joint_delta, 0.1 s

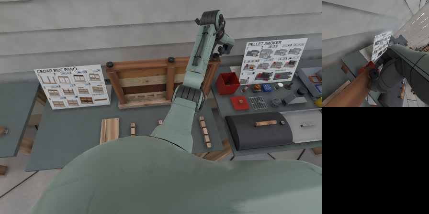R joints 43 51 64 -26 -88 40, 588 -576 1096, 0 0 -100, 3 -100 0, 31, tips 19 22 149, 19 91 150, 8 52 87, -13 49 76. Torso joints 725. Base. Head -24 60. Camera 92 -27 1688, 46 -20 -87, -40 -92 0

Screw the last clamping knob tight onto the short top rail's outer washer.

R535471559619541305501t500500500i500499500m500500502r500499503 B500500500
